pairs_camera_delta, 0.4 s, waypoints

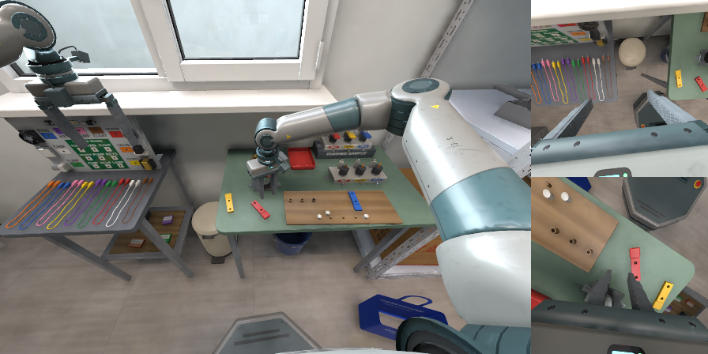R 7 62 681, 0 71 71, -90 30 -30, 38. L -460 -101 516, 0 71 71, 99 -8 9, 128. Base. Camera 586, 0 -71 -71

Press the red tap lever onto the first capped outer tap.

R: position x=-46 y=+15 z=-5 rotation rx=-0.1 ry=-9.4 rz=-8.8 | L: position x=+0 y=+0 z=+0 | base forward=+0 left=+0 turn_left=+0.0
